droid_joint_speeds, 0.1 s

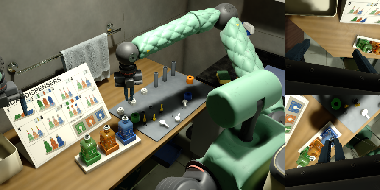R joints 123 22 -97 114 -60 83 -65, 562 89 1034, 0 0 -100, -45 -89 1, 11. L joints 137 76 -106 105 -71 115 -148, 598 557 1137, 0 0 -100, 0 -100 0, 110. Torso joints 460. Camera -268 643 1776, 64 -48 -59, -60 -80 -1

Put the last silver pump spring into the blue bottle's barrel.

[-0.06, -0.22, 0.10, 0.01, -0.03, -0.07, -0.30, 0.92, 0.00, -0.01, 0.00, -0.01, 0.01, 0.01, 0.01, 0.00, -0.006]
